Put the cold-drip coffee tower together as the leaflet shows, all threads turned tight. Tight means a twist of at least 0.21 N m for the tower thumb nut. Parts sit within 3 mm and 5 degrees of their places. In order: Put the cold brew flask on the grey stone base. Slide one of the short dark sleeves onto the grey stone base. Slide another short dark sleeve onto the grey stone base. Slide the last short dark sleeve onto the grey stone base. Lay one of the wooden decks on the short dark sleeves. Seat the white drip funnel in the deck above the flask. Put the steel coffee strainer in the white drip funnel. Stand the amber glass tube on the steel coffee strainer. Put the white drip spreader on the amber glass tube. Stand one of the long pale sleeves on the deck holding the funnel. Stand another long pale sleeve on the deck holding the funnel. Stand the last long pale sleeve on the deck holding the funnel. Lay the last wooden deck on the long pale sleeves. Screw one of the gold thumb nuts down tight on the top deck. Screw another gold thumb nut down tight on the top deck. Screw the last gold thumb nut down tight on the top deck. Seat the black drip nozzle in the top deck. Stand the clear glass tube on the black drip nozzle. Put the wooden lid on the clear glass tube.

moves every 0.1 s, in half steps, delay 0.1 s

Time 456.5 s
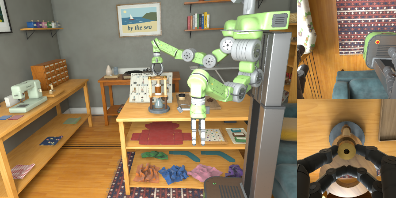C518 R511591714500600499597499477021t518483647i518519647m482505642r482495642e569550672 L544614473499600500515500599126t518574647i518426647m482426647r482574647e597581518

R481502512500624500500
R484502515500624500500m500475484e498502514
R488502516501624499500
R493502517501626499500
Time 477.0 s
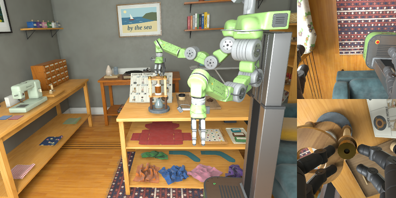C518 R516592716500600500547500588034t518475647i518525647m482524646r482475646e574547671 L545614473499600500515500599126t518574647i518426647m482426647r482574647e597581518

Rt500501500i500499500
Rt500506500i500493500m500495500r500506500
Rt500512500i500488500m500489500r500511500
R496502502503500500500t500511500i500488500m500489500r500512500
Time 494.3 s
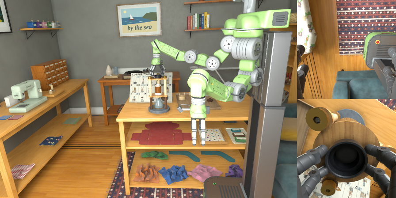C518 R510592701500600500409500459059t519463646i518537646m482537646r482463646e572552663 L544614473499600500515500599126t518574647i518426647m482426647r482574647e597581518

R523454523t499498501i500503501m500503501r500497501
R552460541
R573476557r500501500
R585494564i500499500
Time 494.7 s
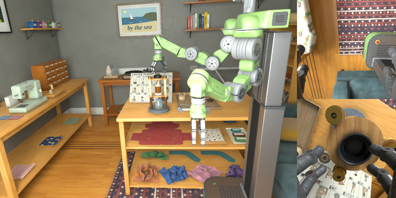C518 R516584705499600500409499459070t518457647i518543647m482543647r482457647e575546665 L544614473499600500515500599126t518574647i518426647m482426647r482574647e597581518

R586508566
R586516566500498497500
R585524564498486496500
R586530563497474497500
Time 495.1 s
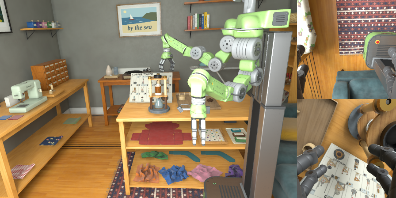C518 R534584718499600500409499459069t518457647i518543647m482543647r482457647e586547669 L545614473499600500515500599126t518574647i518426647m482426647r482574647e597581518

R586534563496462496500e550510528
R584538562496452496500e546514530
R583542560495446493500e540514530
R583546557495442493500e537518530 Le513494509
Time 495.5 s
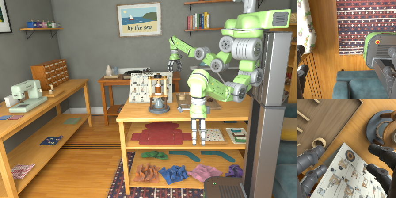C518 R552590731501600497422499437069t518457647i518543647m482543647r482457647e594549675 L545614473499600500515500599126t518574647i518426647m482426647r482574647e597581518

R583544557497440492500e536518529 Le513492509
R583546555497438492500
R583546555498436490500
R583546555498436490500
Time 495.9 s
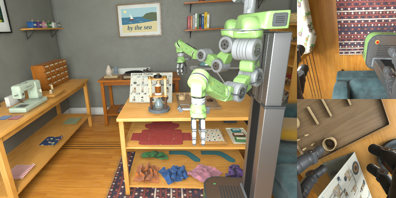C518 R570599743508600495455499411069t518457647i518543647m482543647r482458647e600553680 L544614473499600500515500599126t518574647i518426647m482426647r482574647e597581518

R584544556501436490500
R584544556501436490500
R584542556502436491500
R584540556504438490500
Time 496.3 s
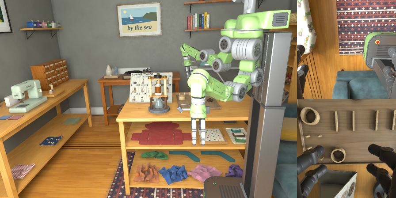C518 R588608755515599499499499400069t518458647i518543647m482543647r482458647e606555685 L545614473499600500515500599126t518574647i518426647m482426647r482574647e597581518

R584542556505442491500
R584542556505446491500
R586542557505452494500
R586540557505460494500
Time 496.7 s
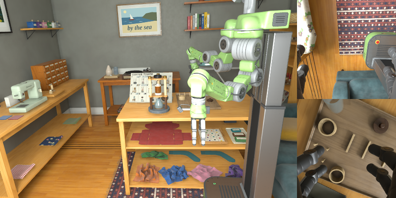C518 R607616767520598507540499408069t518458647i518543647m482543647r482458647e613558688 L545614473499600500515500599126t518574647i518426647m482426647r482574647e597581518

R586542557505476497500
R581542556
R575544554503498500500
R564544546
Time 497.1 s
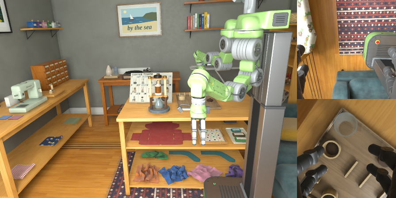C518 R625625779520597512556499417069t518458647i518543647m482543647r482458647e620561694 L545614473499600500515500599126t518574647i518426647m482426647r482574647e597581518

R544544531
R527540518
R509524508
hold
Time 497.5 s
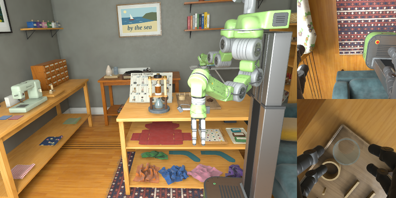C518 R635634787520597512557499418069t518458647i518543647m482543647r482458647e625561702 L545614473499600500515500599126t518574647i518426647m482426647r482574647e597581518

hold
hold
hold
hold
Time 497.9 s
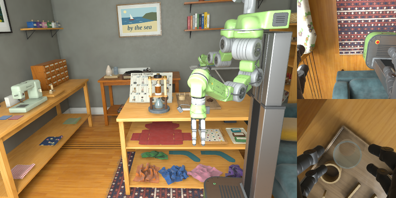C518 R636635787520597513556500417069t518458647i518543647m482543647r482458647e625561702 L544614473499600500515500599126t518574647i518426647m482426647r482574647e597581518

R498500496
R498498493
hold
hold
hold
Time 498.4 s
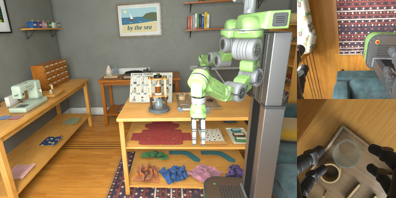C518 R636634787520597514556500417069t518458647i518543647m482543647r482458647e625562701 L544614473499600500515500599126t518574647i518426647m482426647r482574647e597581518

R497504497
R499524499t500502500i500497500m500497500r500503500e510512509 Le515494510
R500542497t500510498i500486498m500486498r500514498
R501550496500502500500t500502500i500497500m500498500r500503500
R499542499t500511499i500485498m500485498r500515498
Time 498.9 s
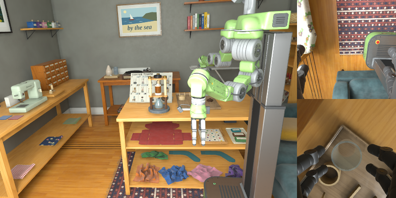C518 R636639787520597513556499417063t518460647i518539646m482539647r482461646e625564702 L545614473499600500515500599126t518574647i518426647m482426647r482574647e597581518

R498528496t500497501i500505501m500505501r500495501
hold
Ri500509501m500509500
Ri500504500m500504500
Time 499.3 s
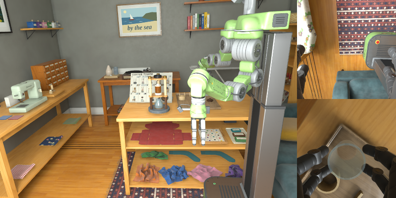C518 R636645787520597513556500417057t518463647i518536647m482536647r482465647e625566703 L545614473499600500515500599126t518574647i518426647m482426647r482574647e597581518

hold
hold
Rt500506500i500494500m500494500r500506500
Rt500512500i500489500m500488500r500511500
Rt500512500i500488500m500488500r500512500
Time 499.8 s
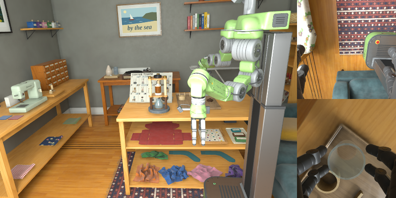C518 R636645787520597513556500417058t518464647i518537647m482537647r482463647e625566703 L545614473499600500515500599126t518574647i518426647m482426647r482574647e597581518

Rt500506500i500488500m500488500r500511500
Rt500500499i500499500m500500499r500501500
Rt500511497i500488497m500487497r500512497
Rt500520494i500476492m500475492r500525492
Rt500526491i500466487m500465487r500534486
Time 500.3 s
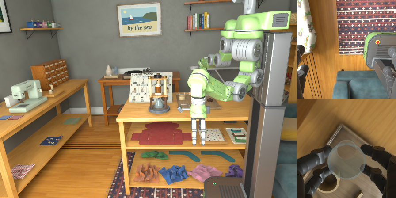C518 R636645787520597513556500417043t518471647i518530647m482530647r482471647e625566703 L545614473499600500515500599126t518574647i518426647m482426647r482574647e597581518

R497492497i500467487
R497478497i500467487
R488458489
R470438473
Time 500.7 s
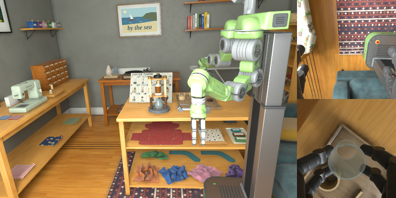C518 R636642787520597513556500417040t519473646i518529646m482529647r482473646e625566702 L545614473499600500515500599126t518574647i518426647m482426647r482574647e597581518

R449428458
R433430446
R423436442
R419440441
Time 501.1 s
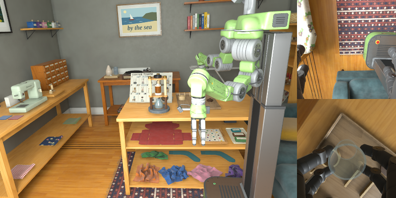C518 R626628779520597514556501417040t519473646i518529646m482529647r482473646e622566694 L544614473499600500515501599126t518574647i518426647m482426647r482574647e597581518

R417440443499496499500
R416442444499490499500
R415440446497482500500
R415438448497476500500
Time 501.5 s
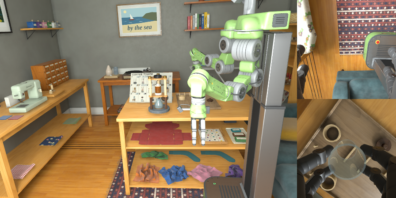C518 R609616767519597516560501420040t519473646i518529646m482529647r482473646e616564684 L545614473499600500515501599126t518574647i518426647m482426647r482574647e597581518

R416436450499472499500
R415434451499468499500
R414434453497466500500
R414434456497466500500
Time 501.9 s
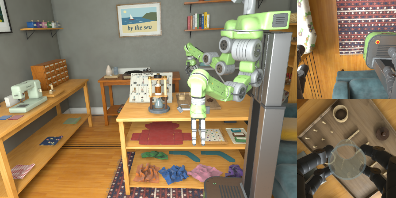C518 R593602757516597519575500434040t519473646i518529646m482529647r482473646e610559676 L544614473499600500515501599126t518574647i518426647m482426647r482574647e597581518

R415434457499464499500
R417432455500464500500
R415434454500462500500
R414436453499462501500
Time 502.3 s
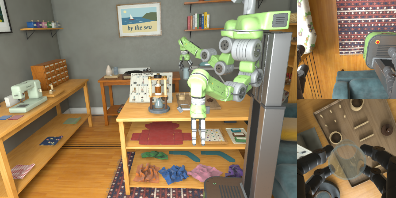C518 R576588749511597522589500455040t519473646i518529646m482529647r482473646e605552672 L544614473499600500515501599126t518574647i518426647m482426647r482574647e597581518

R413442450497464500500
R412444446500464500500
R412450443500464500500
R413456441500466500500
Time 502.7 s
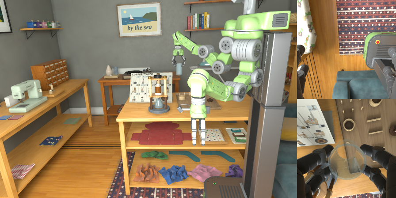C518 R558576739505597524598500480040t519473646i518529646m482529647r482473646e599545668 L544614473499600500515500599126t518574647i518426647m482426647r482574647e597581518

R413460439499468501500
R411466435499468501500
R411470432500470500500
R412476430500472500500
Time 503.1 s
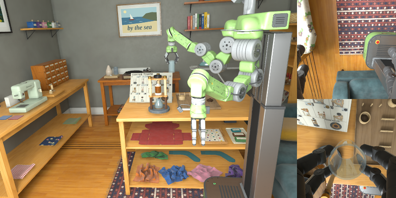C518 R540568726499597524600500503040t519473646i518529646m482529647r482473646e592540664 L544614473499600500515500599126t518574647i518426647m482426647r482574647e597581518

R411480429499478501500t499522492i501466486m501466486r501531487
R411486426499488501500
R416492429
R421498433i501467487m501467487r501531488
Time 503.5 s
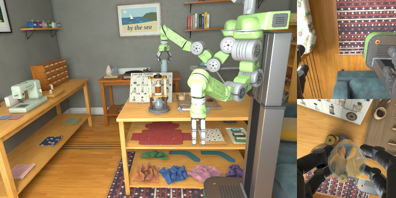C518 R523564711497597524599500516040t519473646i518529646m482529646r482473646e583537660 L544614473499600500515500599126t518574647i518426647m482426647r482574647e598581518

R434504444
R449512458
R469514475
R484510488
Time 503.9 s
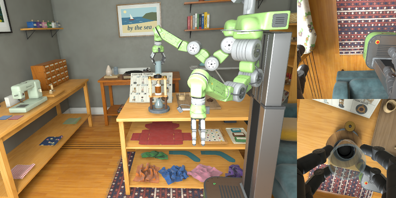C518 R511565701497597524599500515040t519473646i518529646m482529646r482473646e575536656 L544614473499600500515500599126t518574647i518426647m482426647r482574647e598581518

hold
hold
hold
Ri501467487m501467487r501531488
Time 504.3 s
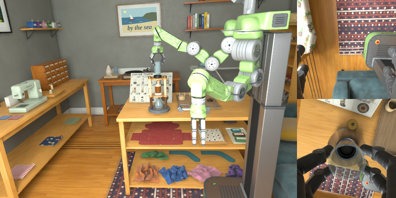C518 R510566700496597524599500516040t519473646i518529646m482529646r482473646e574537655 L545614473499600500515500599126t518574647i518426647m482426647r482574647e598581518

Ri501467487m501467487r501531488
R493502499i501467487m501467487r501531488
Ri501467487m501467487r501531488
Ri501467487m501467487r501531488
Ri501467487m501467487r501531488
Ri501467487m501467487r501531488
R496504499i501467487m501467487r501531488
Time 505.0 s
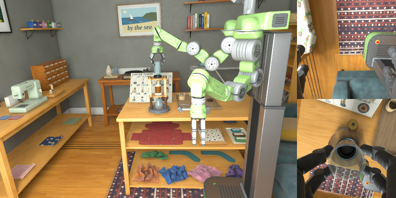C518 R510566700496597524599500516040t519473646i518529646m482529646r482473646e574537655 L544614473499600500515500599126t518574647i518426647m482426647r482574647e598581518

R496508499i501467487m501467487r501531488
R496512499501498499500i501467487m501467487r501531488
R496514499i501467487m501467487r501531488
R496514499i501467487m501467487r501531488e510514504
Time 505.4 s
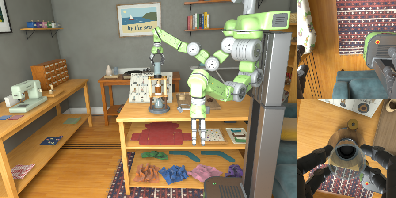C518 R510567700496597524599500516040t519473646i518529646m482529646r482473646e574538655 L544614473499600500515500599126t518574647i518426647m482426647r482574647e598581518

R496512499i501467487m501467487r501531488e510514504
R494512500i501467487m501467487r501531488e510514504 Le512494508
R496512499i502467487m502467487r502531488e511512502 Le512490508
R496514499i502467487m502467487r502531488
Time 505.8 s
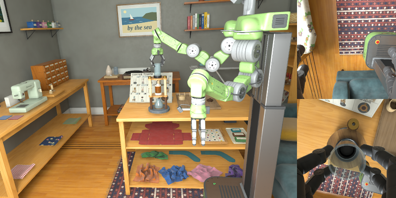C518 R510569700496597524599500516040t519473646i518529646m482529646r482473646e574541655 L544614473499600500515500599126t518574647i518426647m482426647r482574647e598581518

R496516499i502467487m502467487r502531488
R496514499i502467487m502467487r502531488
R496512499i502467487m502467487r502531488
Ri502467487m502467487r502531488
